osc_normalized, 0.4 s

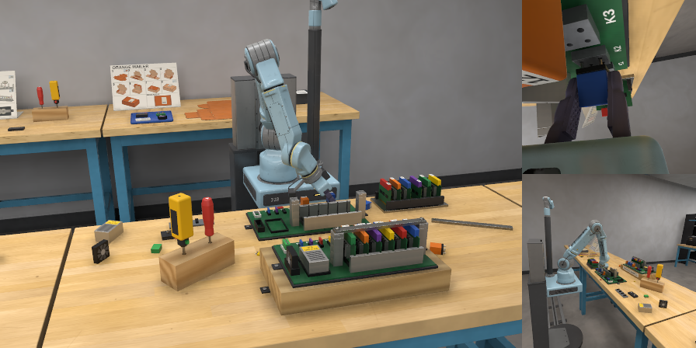R 416 74 46, 1 59 -81, -100 2 0, 27. Base. Camera 1901 -507 686, -92 22 -33, 24 97 -2

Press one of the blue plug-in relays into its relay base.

[-0.001, -0.001, -0.038, 0.000, 0.000, 0.000, 1.00, 0.000, 0.000, 0.000]
